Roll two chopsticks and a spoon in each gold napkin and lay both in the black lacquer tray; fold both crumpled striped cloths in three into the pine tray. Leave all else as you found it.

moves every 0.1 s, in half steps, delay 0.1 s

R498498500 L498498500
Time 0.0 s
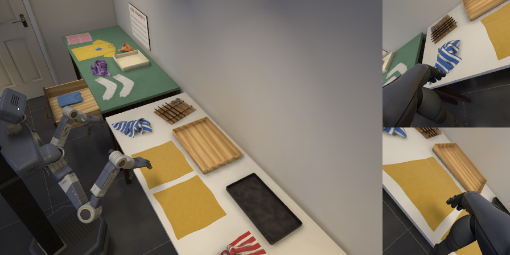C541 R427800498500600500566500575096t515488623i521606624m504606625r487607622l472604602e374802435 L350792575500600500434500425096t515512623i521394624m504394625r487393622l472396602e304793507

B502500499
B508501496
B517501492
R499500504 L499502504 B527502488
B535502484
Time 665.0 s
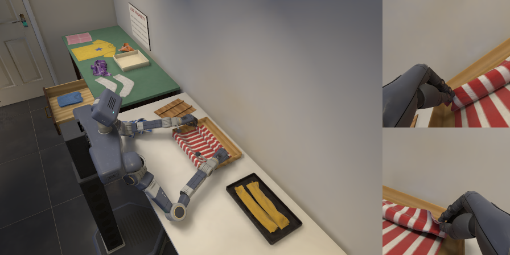C541 R548821552520572567567441544000t514541625i523549625m504548626r487547622l472549610e480812441 L508821621553580527429560463000t514456625i523453624m503445627r487453622l473452609e387817607

R494502497
hold
hold
hold
hold
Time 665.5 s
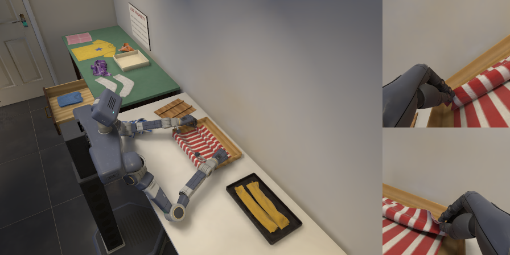C541 R548822552519572566568441544000t514541625i523549625m504548626r487547622l472549610e479813441 L508822621552581527428559463000t514456625i523453624m503445627r487453622l473452609e386817606

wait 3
R494500501496502497500 L496500499
R490502500492506497500 L492504497498500502500
R486504502487510496500 L491508494497500504500
R484506501481514495500 L489510492497500504500
R484508501479514494500 L487512492497500506500
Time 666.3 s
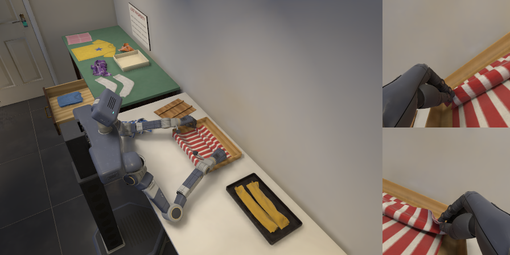C541 R546823552524576560569443545000t514541625i523549625m504548626r487547622l472549610e475818445 L507823620551582526427557462000t514456625i523453624m503445627r487453622l473452609e386818606

R484510499481514495500 L487512492497500506500
R484510497485510495500 L489510492499500506500e497496506
R487510496486508498500 L489510492499500506500e497494508
R484514497486508500500 L489510494497500506500
R500500500500500500500 L500500500500500500500
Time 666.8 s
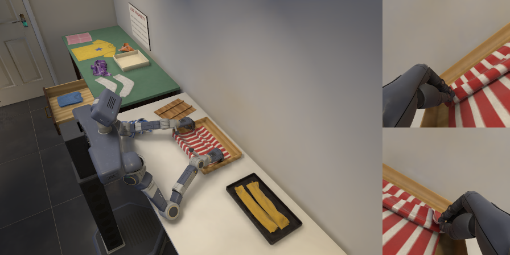C541 R543824550533583545571447546000t514541625i523549625m504548626r487547622l472549610e471823451 L504826617547585524424553461000t514456625i523453624m503445627r487453622l473452609e384817606

hold
R500500500500500500500
hold
hold
R500500500500500500500
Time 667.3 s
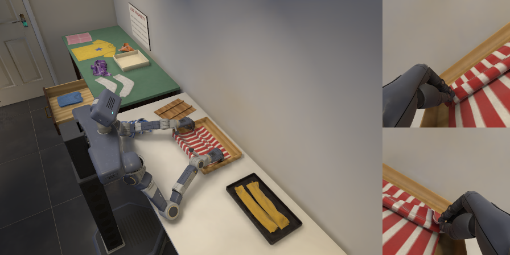C541 R544824550534583544570446547000t514541625i523549625m504548626r487547622l472549610e471823451 L504826618547585525425553461000t514456625i523453624m503445627r487453622l473452609e384818606

Re507492493
R500500502e515486486
Re519482485
R497496495
hold
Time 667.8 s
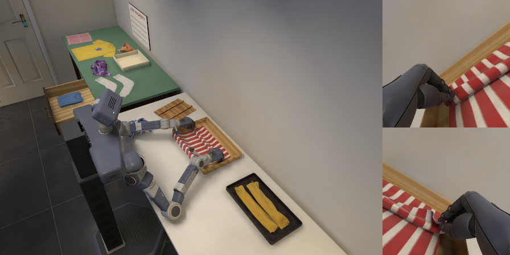C541 R544825551534583544570446547000t514541625i523549625m504548626r487547622l472549610e474821449 L504826618547585525425553461000t514456625i523453624m503445627r487453622l473452609e384818607

hold
R500500500
R498500500
L498500500
R498498498 L498500500
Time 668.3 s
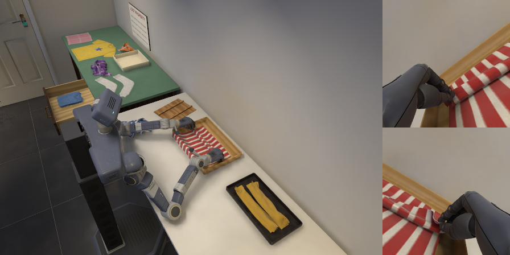C541 R544825551534583545570446547000t514541625i523549625m504548626r487547622l472549610e474821449 L504826618547585525425553461000t514456625i523453624m503445627r487453622l473452609e384818606

hold
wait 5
R498500500 L498500500
Re496492501 Le499492494
Re489484502 Le496486489
R498500498e487480502 Le496482487
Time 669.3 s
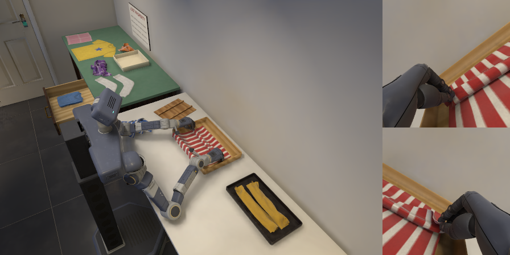C541 R544824551534583545570446547000t514541625i523549625m504548626r487547622l472549610e473820449 L504826618547585525425553461000t514456625i523453624m503445627r487453622l473452609e384817606

Re486480502 Le496482487
Re485476504 L498502500e494478485
Re485472504 Le495476483
Re485470504 Le495474481
Re485470506 Le497472481
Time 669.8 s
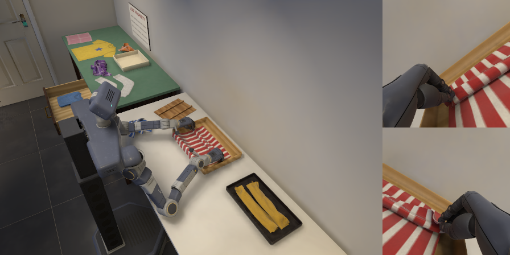C541 R544825551534583545570446547000t514541625i523549625m504548626r487547622l472549610e469814449 L504826618547585525425553461000t514456625i523453624m503445627r487453622l473452609e382812602

Re485470506 Le497472481
Re487470506 Le499472482
Re489470506 L498498500e499472482
Re489472506 Le501474484
Re491476507 Le500478486
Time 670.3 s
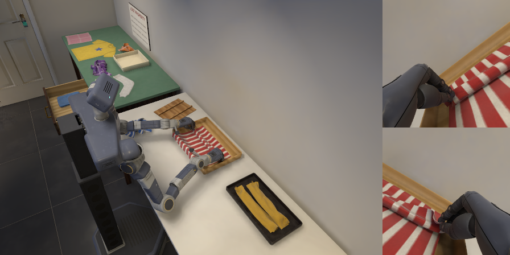C541 R544825551534583545570446547000t514541625i523549625m504548626r487547622l472549610e465806450 L504826618547585525425553461000t514456625i523453624m503445627r487453622l473452609e381804597

Re495480505 Le502482490
Re497484504 Le501484492
R498496500
hold
hold
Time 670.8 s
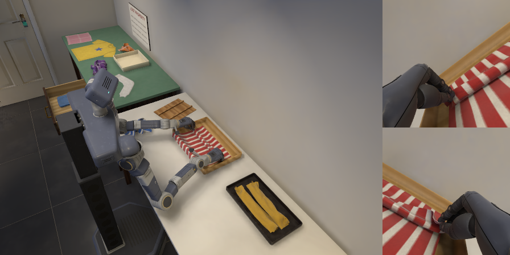C541 R544825551534583545570446547000t514541625i523549625m504548626r487547622l472549610e463801451 L504826618547585525425553461000t514456625i523453624m503445627r487453622l473452609e381800594

hold
hold
R496500497
R496500499498502498500t502513495i497495498m500498498r500504500l499504500 L496498497t502485495i497505498m501506497r500496501l499496500
R494502501496504497500t501498498i499506500m500510499r499514501l498511501 L494500497t502502499i498493501m501495498r500492500l498489501
R490504500494504497500t501486500i499518501m500522502r499519501l500520500 L492502497t501516500i499481501m501488498r499481501l499479500
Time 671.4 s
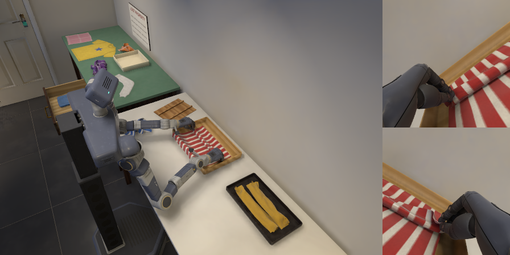C541 R544825551535583544570446546000t514541624i522550626m503549626r487549622l472551610e462802452 L504826618547585525425553461000t514457625i523452625m503445627r487451622l472450609e381800594

R490504500494504497500t501482500i499518500m501518500r500519501 L492502497t502515499i500481501m500486499r500480501l500482500
R490502500494504497500t501485501i499515500m501512500r501511499 L493502495t501516499i500483499r501487500
R492502501496504497500t500493500i499506499m500503499l501506499 L494502497i499491499r501495499l501495499
R494502499496504497500t500498500 L496500497
R496500497498502500500i500499500 Li499499500
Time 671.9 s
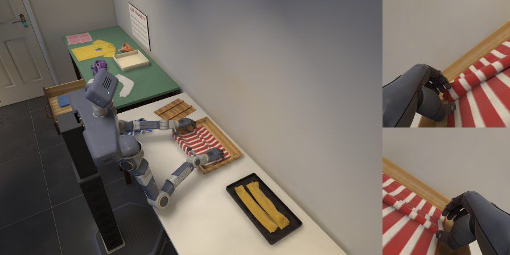C541 R542826551538584538571447546031t515524624i521570625m504569626r487570622l472571609e458804455 L502827617547585525425553461029t515475624i521431625m504430626r488431622l472429609e379801592

hold
hold
Rt500501500
L498498500498500502500
R500496502 L504492503495500505500
R502492502498500502500 L513486504494500513500
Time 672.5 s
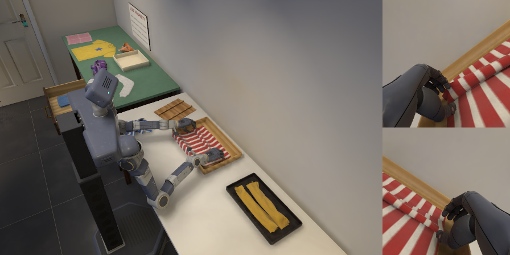C541 R541826551538584538571447546030t515524624i521569626m504569626r487570622l472572609e457804456 L502827617547585524424552461031t515476624i521430625m504430626r488430622l472428609e380801593

R504486503495500503500 L524480504490500523500
R506480503493502505500 L530476503485500530500
R508476503493502507500 L530476501485500530500e571424561
R507474505492502509500 L527482498485500526500
R505472505490502509500 L519496497488500520500
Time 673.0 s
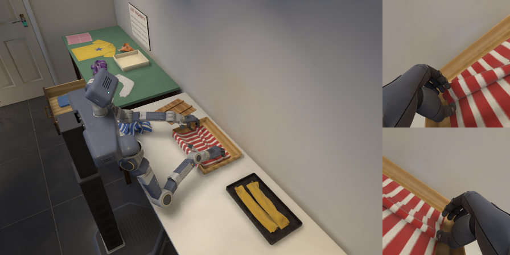C541 R543823552536587533574452548030t515524624i521569626m504569626r487570622l472572609e463801456 L508823618528595515416531457031t515476624i521430625m504430626r488430622l472428609e393787608

R505474505490500509500 L513508494491500517500
R505478505491500507500 L509518495494500513500
R503482505493502507500 L507526495494500511500
R502486502493502507500 L505526493494500509500
R502488502493500507500 L506520491497500506500
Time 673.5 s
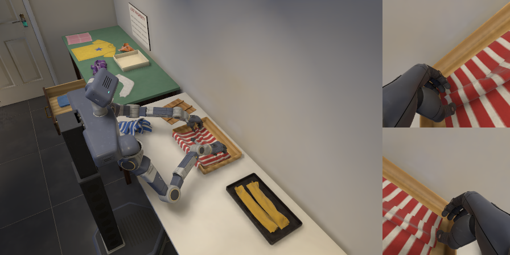C541 R545817553529592525577462550030t515524624i521569626m504569626r487570622l472572609e473796458 L512826617512599507412514455031t515476624i521430625m504430626r488430622l472428609e403780610

R502490502492500509500 L500512488
R499490504490502509500 L493506485
R499490504490502509500 L483502479500500500500
R499490504492500509500 L480500476e487506502
R499492504492500509500 L478500474
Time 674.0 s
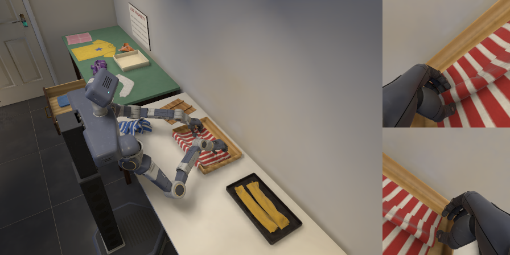C541 R545815554522596518581472552030t515524624i521569626m504569626r487570622l472572609e479791461 L511830613509599505412511454031t515476624i521430625m504430626r488430622l472428609e404781609

R499492504493500507500 L480500474
R499492504493500507500 L485500471
R500494502493500507500 L487498467
R500496502493500507500 L490500466
R497494504495500505500 L492500466
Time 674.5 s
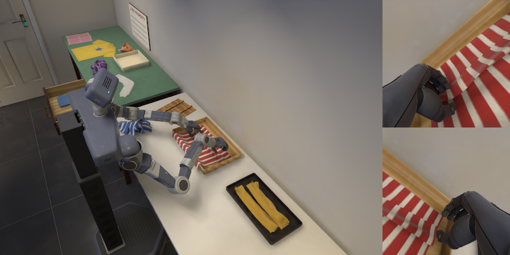C541 R545813555515598511582482554030t515524624i521569626m504569626r487570622l472572609e484786465 L507830606509599505412511454031t515476624i521430625m504430626r488430622l472428609e401784608

L495498471
R498498500498500502500 L495498479
hold
R498498500
hold
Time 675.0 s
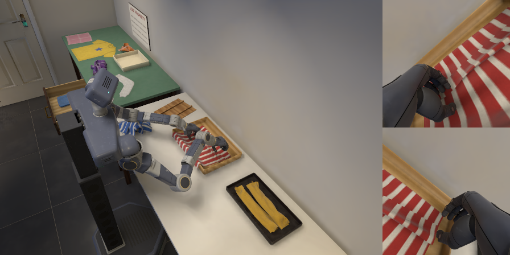C541 R545813555512599508583486554030t515524624i521569626m504569626r487570622l472572609e486784466 L506830600509599505412511454031t515476624i521430625m504430626r488430622l472428609e401786606

L498498500
hold
R498502502498502502500e508492503
R497508504495502503500e510488510
R499516506493502507500
R499522508490504510500
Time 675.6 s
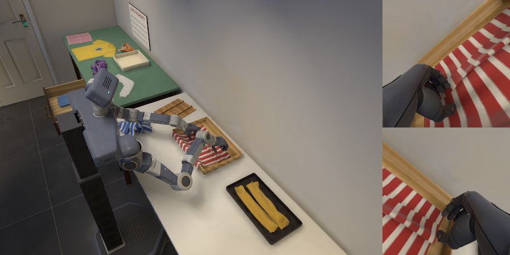C541 R545814556510599505584489554030t515524624i521569626m504569626r487570622l472572609e487783467 L505830600509599505412511454031t515476624i521430625m504430626r488430622l472428609e401786606

R498528510488504512500
R498530510488504512500
R498530510488504512500
R498530510490504512500
R499526508492502509500
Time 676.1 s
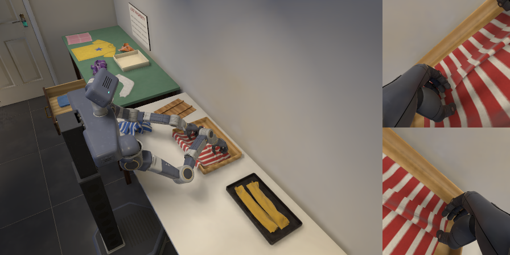C541 R544822558498600494586505551030t515524624i521569626m504569626r487570622l472572609e489779475 L506830600509599505412511454031t515476624i521430625m504430626r488430622l472428609e401786606

R497522506495500505500
R497516504497500504500
R498514500
R498514500
R498514500498500502500
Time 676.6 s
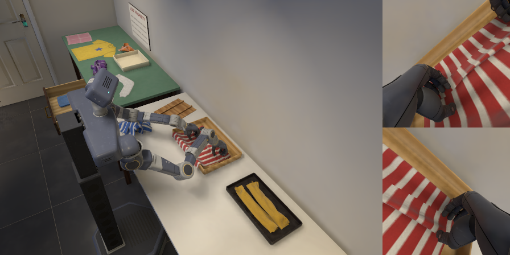C541 R544828559493599490586511550030t515524624i521569626m504569626r487570622l472572609e489778480 L505830600509599505412511454031t515476624i521430625m504430626r488430622l472428609e401786606

R500510500
R500506502
R498506500
hold
R498502498
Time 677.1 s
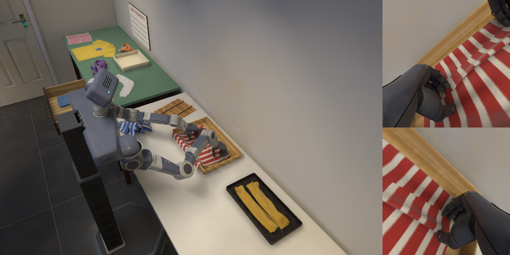C541 R544831560492599489586512550030t515524624i521569626m504569626r487570622l472572609e489778482 L505830600509599505412511454031t515476624i521430625m504430626r488430622l472428609e401786606

hold
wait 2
R496498499
R494498497
hold
R495500495
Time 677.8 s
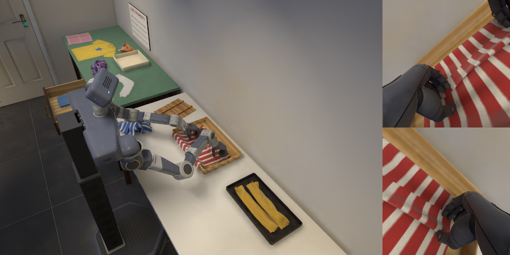C541 R544831560492599489586512550030t515524624i521569626m504569626r487570622l472572609e489778481 L505830600509599505412511454031t515476624i521430625m504430626r488430622l472428609e401786606

R491500494
R489498492
R487498492
R485500491
R483498491
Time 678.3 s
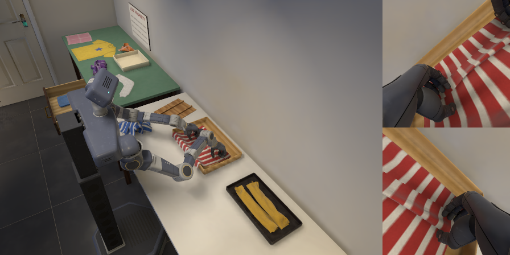C541 R542831558492599489586512550030t515524624i521569626m504569626r487570622l472572609e488780479 L505830600509599505412511454031t515476624i521430625m504430626r488430622l472428609e401786606

R486498489
R489500492e501500492
R492500497
R496498497
R496498497
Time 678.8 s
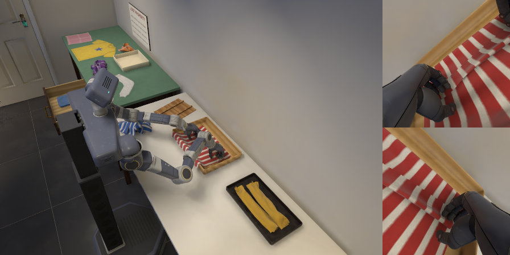C541 R539832557492599489586512550030t515524624i521569626m504569626r487570622l472572609e487781477 L505830600509599505412511454031t515476624i521430625m504430626r488430622l472428609e401786606

hold
hold
R504496503502500500500
R509494506
R513494506502500502500
R515494509
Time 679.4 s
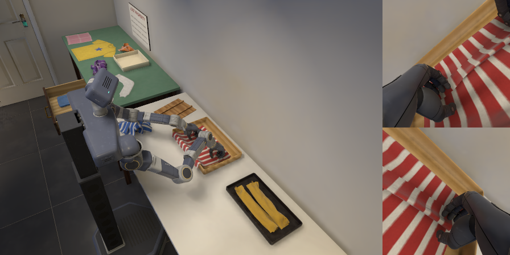C541 R540831557492599490586512550030t515524624i521569626m504569626r487570622l472572609e488781477 L505830600509599505412511454031t515476624i521430625m504430626r488430622l472428609e401786606

R515496509502500500500
R511498506
R508500503
R506502503
hold
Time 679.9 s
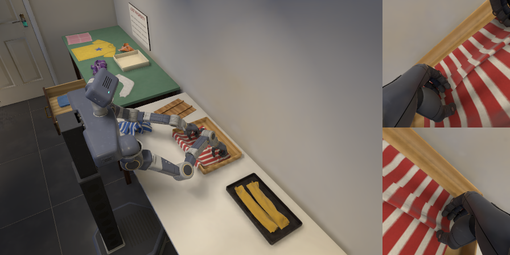C541 R544831559491599491586512550030t515524624i521569626m504569626r487570622l472572609e489778480 L505830600509599505412511454031t515476624i521430625m504430626r488430622l472428609e401786606

R500502500
hold
R498502498
hold
R498500498
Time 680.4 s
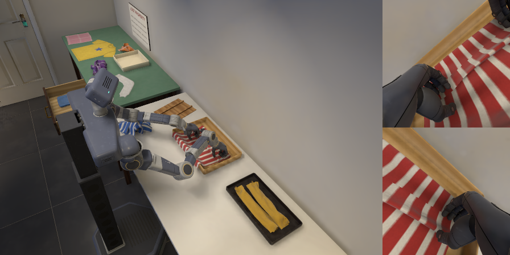C541 R544832560491599491586512550030t515524624i521569626m504569626r487570622l472572609e489778481 L505830600509599505412511454031t515476624i521430625m504430626r488430622l472428609e401786606

hold
R498500500
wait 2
R496498497i500501500
R493498495
R489500492
R485500491
R481498491
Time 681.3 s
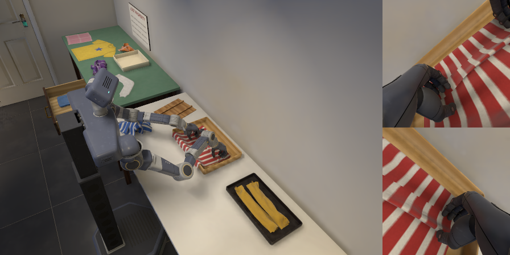C541 R543832559491599491586512550031t515524624i521570626m504569626r487570622l472572609e488779480 L505830600509599505412511454031t515476624i521430625m504430626r488430622l472428609e401786606

R482498489i500499500
R484498489
R483500491
R487500492
R493498495
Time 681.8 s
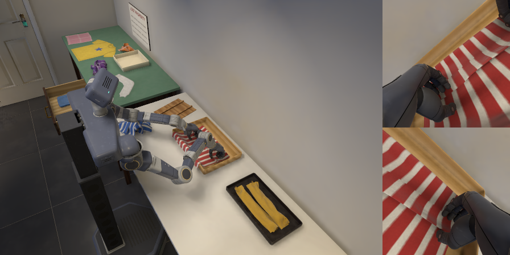C541 R539832557491599491586512550030t515524624i521569626m504569626r487570622l472572609e487782477 L505830600509599505412511454031t515476624i521430625m504430626r488430622l472428609e401786606

R494498497
hold
R498500498
hold
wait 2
R500494500502500498500t500505500i500494500m500494500r500495500l500495500 L503498505498500502500t500496500i500505500m500506500r500505500l500505500
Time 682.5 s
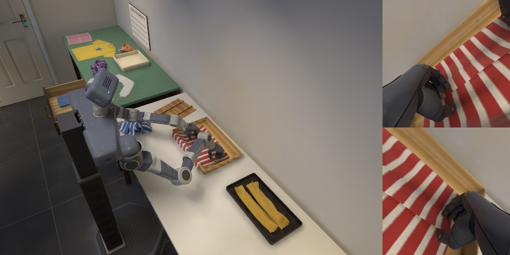C541 R538832556491599491586512550030t515524624i521569626m504569626r487570622l472572609e486783476 L505830600509599505412511454031t515476624i521430625m504430626r488430622l472428609e401786606

R502490502503500496500 L510496510498498502500
R506486503505502495500r500495500l500495500 L518496515497496504500t500496500i500505500r500505500l500505500
R507486505507500493500t500502499i500498499m500499499r500492500l500492500 L521496520497496506500t500499500i500501500
R511492508507500495500t500508498i500495499m500498499r500493500 L524494524497496506500t500496499i500503499m500502499e537470506
R514498511505500495500t500501500i500499500m500499500r500501500l500501500 L526494525497496506500t500498500i500501500m500501500
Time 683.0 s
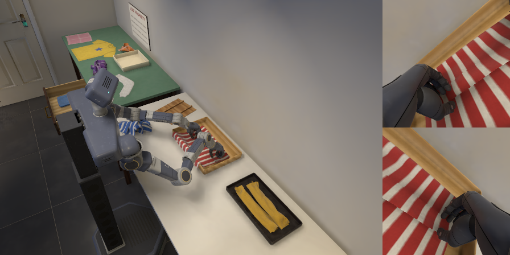C541 R540830557495600495586507550019t515529624i521563625m504563625r487563622l472565609e486783475 L509830603506600503412507452021t515472624i521436625m504436626r488436622l472434609e405783607

R518498511505500495500t500506499i500497499m500498500 L523496522497496506500t500497499i500502499m500502499r500506500l500506500
R515500509505500495500t500497501i500503500m500501500r500504500 L516498515497498506500t501492498i500505499m500503499
R509502506505500497500 L511500508t500499500i500501500m500501500r500503500l501503500
R504506503503500496500i500503501 L505504505t500495499i500502500m500501500r500495500l501496500
R502510500 L501510504500498500500t499504502i501497501m500498501
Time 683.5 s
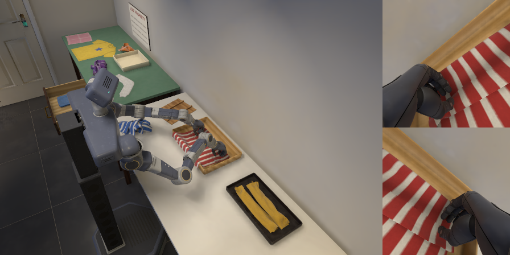C541 R544830560498600499586502550016t515532624i521562625m504563625r487564622l472566609e486783476 L515830608501600500413501450011t516465623i520440624m504439625r488441622l472439609e412777607

R500510500e504496503 L501514504500498502500r500496500
R500508500 L502512500
R500506498 L500506500i500499500m500499500
R498502500502500498500
L498500500
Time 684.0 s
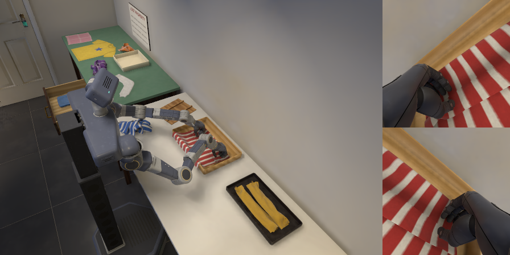C541 R545833560500600500586501550018t515531624i521563625m504563625r487564622l472566609e487783476 L516833609500600500414500449017t515469625i521437625m504437625r488436622l473435609e414777606

R498500498
hold
hold
hold
R496498497t500490500i500509500m500509500r500509500l500509500 L496498497t500509500i500492500m500492500r500492500l500492500
Rt500478500i500517500m500517500r500515500l500516500 L492498497t501520499i500484500m500484500r500489500l500487500
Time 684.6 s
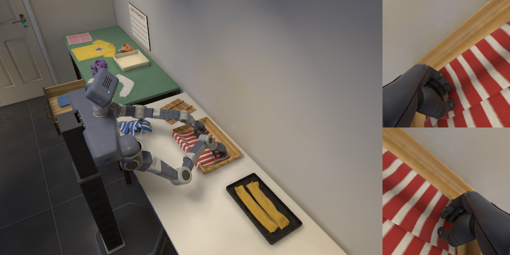C541 R545833560500600500586500550019t515530624i521564625m504564625r487564622l472566609e486783476 L516833609500600500414500449018t515470625i521437625m504437625r488436622l473434609e414777606

R494500497t500475499i500517500m500517500 L493500495t501522499i500482500m500483500r500484500l500485500
Rt500479499r500511500l501508500 L493500495t500512500r500488500
R494498497t500487499l500505500 L493498495i500495500l500494500
R494498497l500503500 L492498497t500499500l500496500
R494498497t500505501i500497500m500499500r500495500l500495500 L492498497t500499500
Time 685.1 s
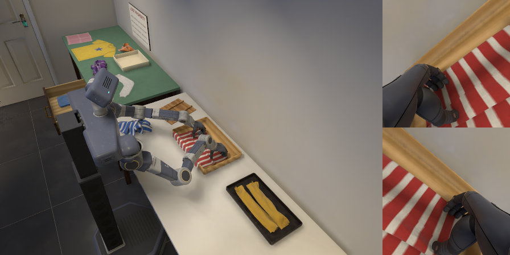C541 R544833560500600500586500550066t515502623i521582625m504582625r487582622l472584609e486784475 L514833608500600500414500450056t515490624i521418625m504418625r487418622l473417609e413778606

R494498497t500516501i500493500m500497500 L492498497
R494498497t501523500i500490499m500495500 L492500497
R494498497t501519499i500492499m500495500r500497500l500498500 L493500495
R494500497i500493499m500493499r500494500l500494500 L493498495
R494500497t499492500i500507500m500502500r500504500l500504500 L493498495
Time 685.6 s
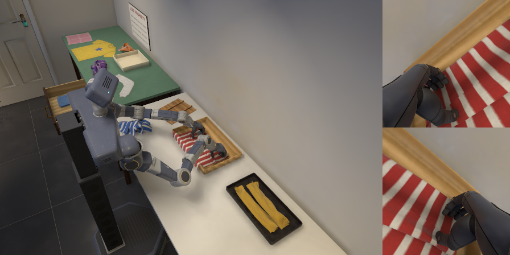C541 R543833559500600500586500550036t516523624i521572625m504577625r487576622l472578609e485784475 L513833607500600500414500449055t515488624i521418625m504418625r487418622l473415609e411779606

R494498497t499485501i500511501m500507501r500508500l501506500 L492498497
Rt499484501m500507501 L492498497
R496500497t500489500l500504500
Rt500493500
hold
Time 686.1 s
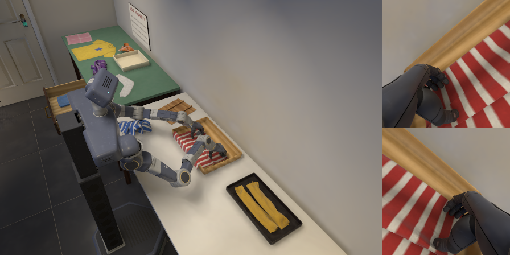C541 R542833559500600500586500550059t515508624i521582625m504582626r487583622l473584609e485785474 L511833607500600500414500449056t515489624i521418625m504418625r487418622l473415609e410780606

Rt500499500
R498498498t500501500
Rt500502500
R498500498498500502500t500503500 L498500500498500502500
Rt500503500 L498502500497500504500
R500500500t500504500
L498500498500500502500
